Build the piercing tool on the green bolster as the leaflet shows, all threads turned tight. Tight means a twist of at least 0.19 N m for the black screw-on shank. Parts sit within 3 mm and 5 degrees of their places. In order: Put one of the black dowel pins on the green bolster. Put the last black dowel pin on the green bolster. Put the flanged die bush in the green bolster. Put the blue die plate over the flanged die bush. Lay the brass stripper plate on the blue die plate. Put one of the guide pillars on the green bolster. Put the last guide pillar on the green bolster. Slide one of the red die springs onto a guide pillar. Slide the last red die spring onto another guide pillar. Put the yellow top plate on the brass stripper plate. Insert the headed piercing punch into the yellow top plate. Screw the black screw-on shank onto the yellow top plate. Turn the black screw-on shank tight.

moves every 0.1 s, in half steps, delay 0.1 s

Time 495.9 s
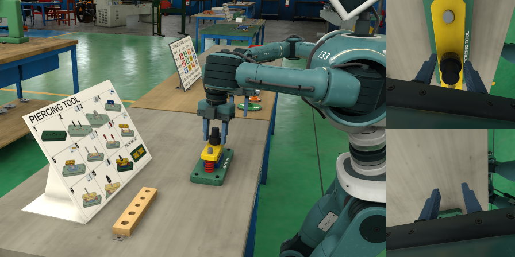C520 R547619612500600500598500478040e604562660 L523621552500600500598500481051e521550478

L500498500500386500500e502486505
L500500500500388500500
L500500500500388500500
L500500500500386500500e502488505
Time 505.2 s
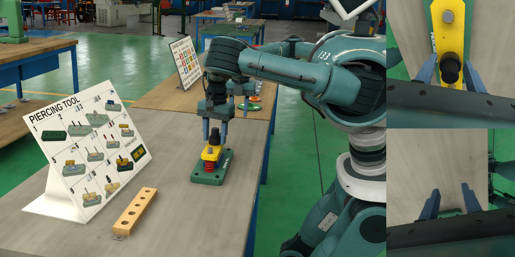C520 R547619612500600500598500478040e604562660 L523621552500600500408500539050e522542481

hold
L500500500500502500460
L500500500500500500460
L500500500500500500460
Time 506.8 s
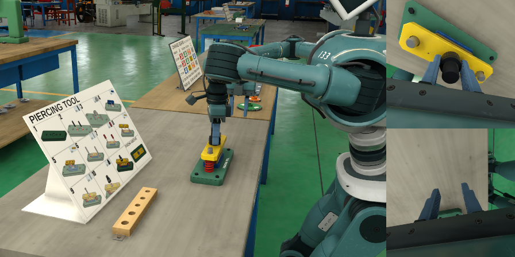C520 R547619612500600500598500478040e604562660 L523621552499600500524500597037e521546479

L500500500499614497500
L500502500498614499500
L500502500500614500500e499506497
L500502500500614500500
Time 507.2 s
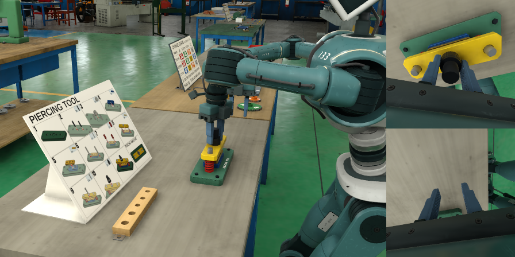C520 R547618612500600500598500478040e604562660 L523621552500600500587500550037e521548479

L500502500498614499500
L500502500498614499500
L500502500500614500500e499508497
L500502500500614500500
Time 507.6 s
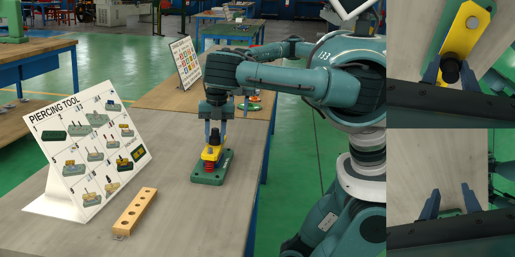C520 R547619612500600500598500478040e604562660 L523621552500600500596500471037e521550479

L500502500500614500500
L500502500500614500500e500502500
L500502500500614500500
L500502500498614499500
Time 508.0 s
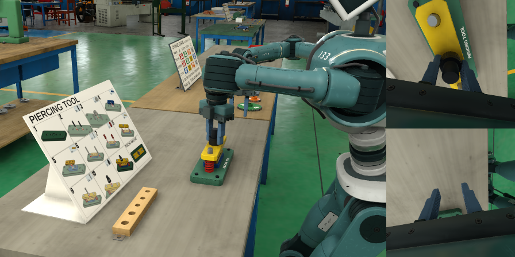C520 R547619612500600500598500478040e604562660 L523621552500600500554500416037e521551478

L499502497498614499500
L499502497498614499500e500502500
L498502499498614499500
L498502499498614499500
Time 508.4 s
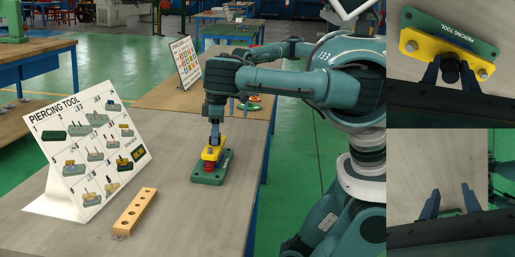C520 R547619612500600500598500478040e604562660 L523622552500600501466500406037e521552478

L498502499498614499500e499506502
L498502499498614499500
L498502499498614499500
L500502500498590499500e500504500
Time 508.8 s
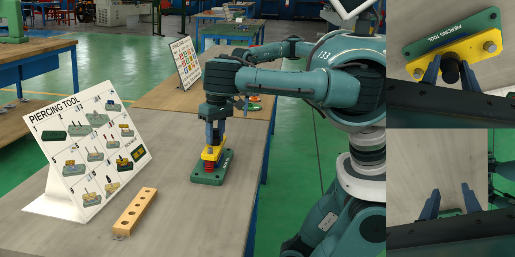C520 R547618612500600500598500478040e604561660 L523622552500600501413500451037e521554478

L498502499500548500500
hold
hold
hold
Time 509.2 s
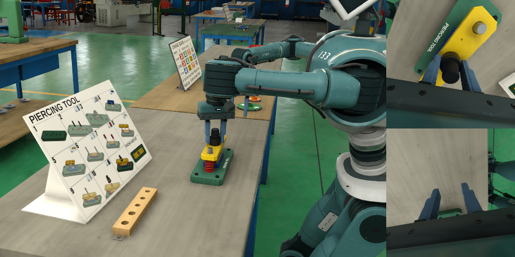C520 R547619612500600500598500478040e604562660 L523622552500600500402500480037e521554478

L498502499500498500514
hold
hold
hold
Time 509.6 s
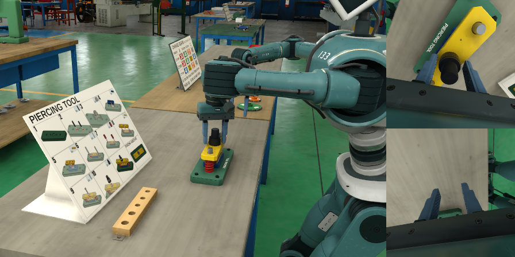C520 R547619612500600500598500478040e604562660 L522622551500600500402500480051e521554477

L502498501500478500500
L502498501500438500500e501490503
L502500501500406500500
L500500500499394502500
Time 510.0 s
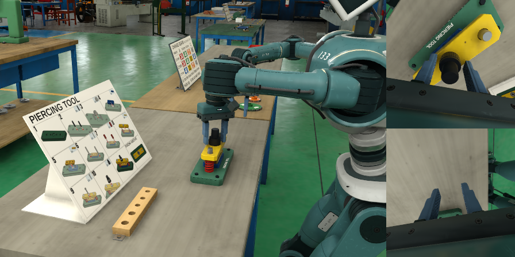C520 R547619612500600500598500478040e604562660 L523622552500600500417500445051e521553478

L500500500500394500500
L500500500500394500500e500496500
L500500500500394500500
L500500500500394500500e501488503
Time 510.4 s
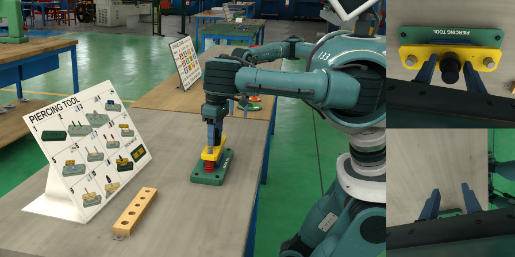C520 R547619612500600500598500478040e604562660 L523622552500600500487500401051e521552478

L500500500500394500500
L500498500500394500500
L500500500500394500500
L500502500500394500500e500496504
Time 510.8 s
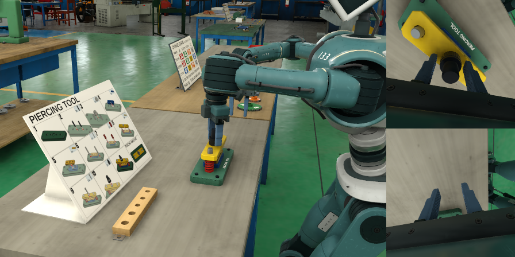C520 R547619612500600500598500478040e604562660 L523622552500600500550500414051e521552478

L500500500500394500500
L500498500500394500500e501490503
L501500498500394500500
L500500500500394500500e501492503
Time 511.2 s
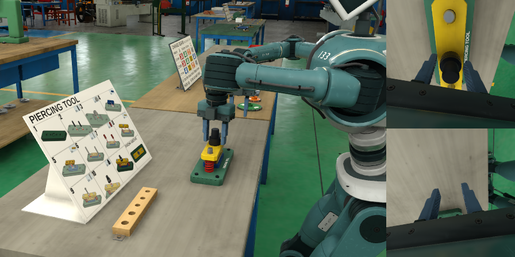C520 R547619612500600500598500478040e604562660 L523622551500600500596500471051e521550478

L500500500500392500500
L499500502500394500500e501492507
L500500500500394500500
L500500500500394500500e501492507
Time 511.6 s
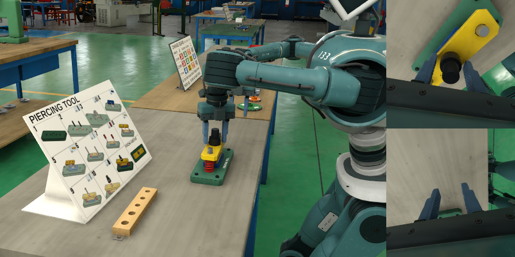C520 R547619612500600500598500478040e604562660 L523622552500600500589500545051e521549479

L500500500500394500500
L500500500500394500500e502488505
L500500500500416500500
L500500500500456500500
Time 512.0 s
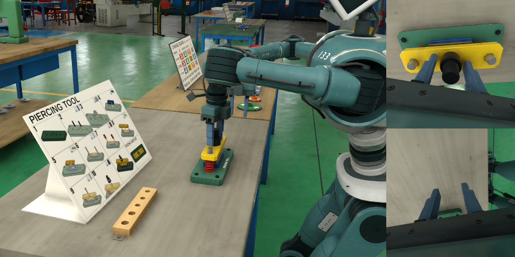C520 R547619612500600500598500478040e604562660 L523622552500600500538500592051e522547480

L500500500
hold
L500500500500502500460
L500500500500500500460
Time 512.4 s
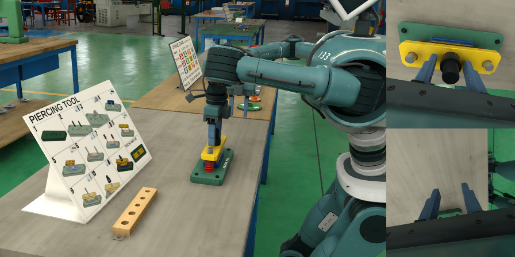C520 R547619612500600500598500478040e604562660 L523622552500600500533500594045e522547480

L500500500500500500460
L500500500500500500463
hold
hold
L500500500500522500500
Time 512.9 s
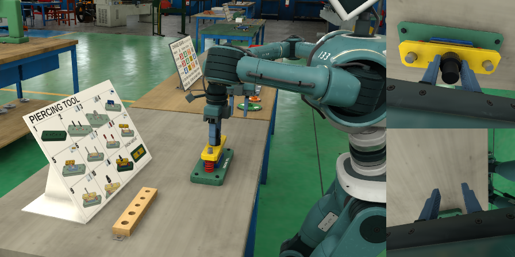C520 R547619612500600500598500478040e604562660 L523622552500600500533500594037e522547480

L500500500500560500500
L500500500500590500500
L501500498500600500500e499506497
L501500498500600500500
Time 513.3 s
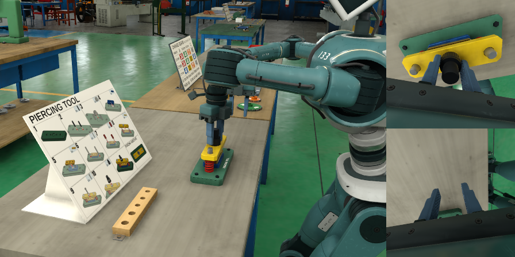C520 R547619612500600500598500478040e604562660 L523622552500600500577500564037e521548479

L501500498500600500500
L501500498500602500500e500502500
L501500498498602499500
L501500498498600499500
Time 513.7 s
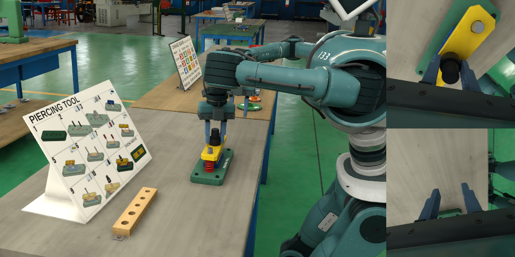C520 R547619612500600500598500478040e604562660 L523622552500600500600500497037e521549479

L501500498500600500500
L499500497498600499500e499506497
L499500497498602499500
L499500497498602499500
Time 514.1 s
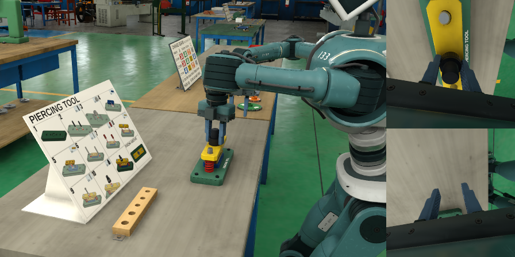C520 R547619612500600500598500478040e604562660 L523622552500600500567501426037e521551478

L499502497498600499500e500502500
L499500497498590499500
L499502497498572499500
L498502499498560499500
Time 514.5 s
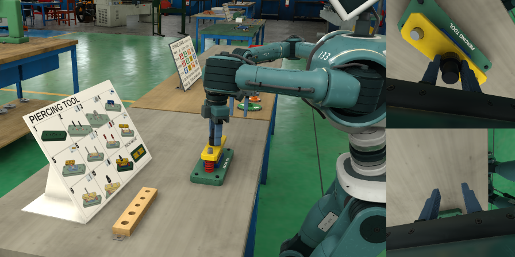C520 R547619612500600500598500478040e604562660 L523622552500600501519501402037e521552478

L498502499498554499500
L498502499498554499500
L498502499500554500500e500498500
L498502499499554502500
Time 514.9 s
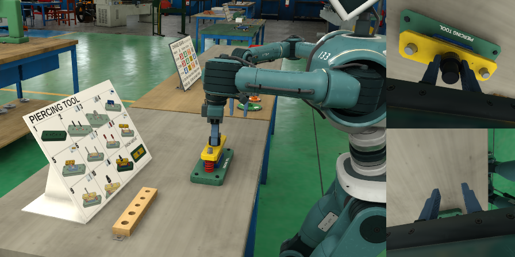C520 R547618612500600500598500478040e604562660 L523622552500600501481501402037e521553478

L498502499499554502500
L500502500498544499500
L500500500498524499500
hold
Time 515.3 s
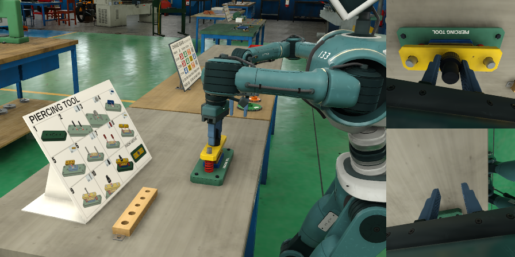C520 R547619612500600500598500478040e604562660 L523622552500600500454501411037e521553478

hold
hold
L500500500499502502514
hold
hold
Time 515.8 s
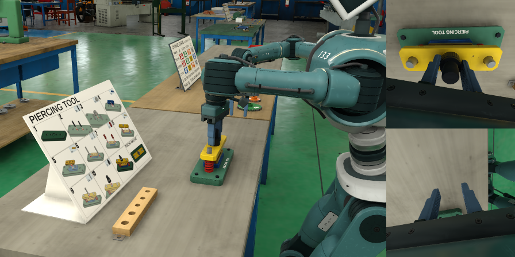C520 R547619612500600500598500478040e604562660 L523622552500600500454500411046e521553478

hold
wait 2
L500498500
L500486500
L500470500
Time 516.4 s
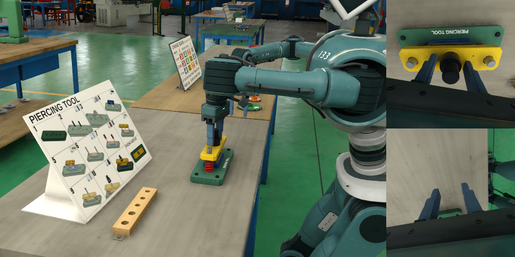C520 R547619612500600500598500478040e604562660 L523622552500600500453500412051e521552478

L500446496
L500428489e505458485
L502430470e506458468
L503442449e506468448
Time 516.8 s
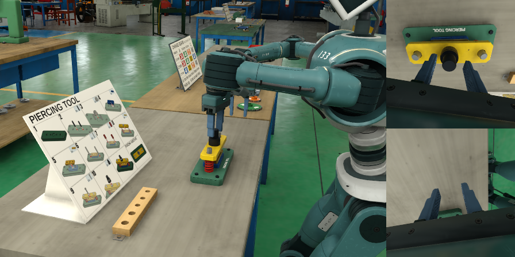C520 R547619612500600500598500478040e604562660 L523608549499600500453500412051e522545474

L505460425e508478423
L505470410e513484412
L506476404e520488406
L506476404498500499500
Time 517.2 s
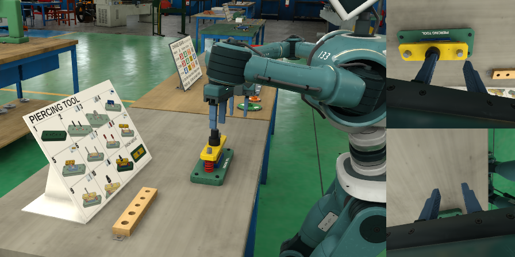C520 R547619612500600500598500478040e604562660 L524602534499600500453500412051e524542456

L507478407
L506478413
L504484434
L502490457
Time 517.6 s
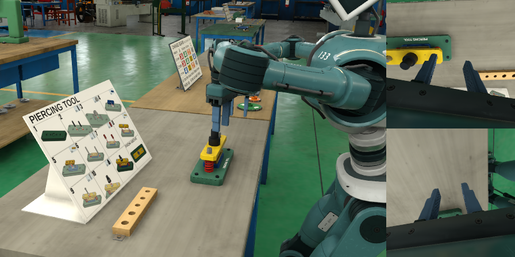C520 R547619612500600500598500478040e604562660 L525597515499600500453500412051e531542439

L500496480
L501498494
hold
hold
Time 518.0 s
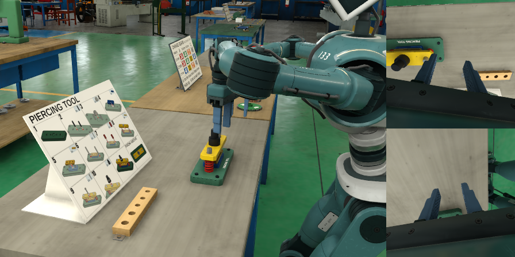C520 R547619612500600500598500478040e604562660 L525596512499600500453500412051e532542437

hold
hold
hold
hold
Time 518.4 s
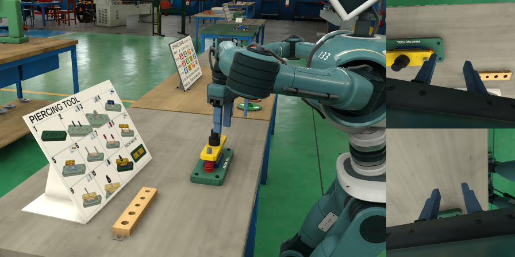C520 R547619612500600500598500478040e604562660 L525596512499600500453499412051e532542437

hold
hold
hold
hold
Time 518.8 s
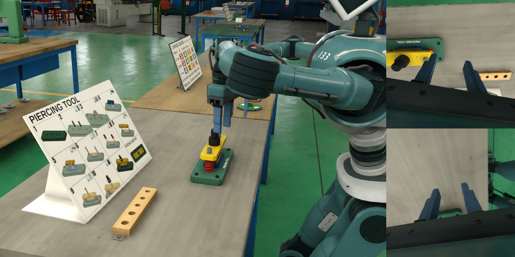C520 R547619612500600500598500478040e604562660 L525596512499600500453499412051e532542437

done
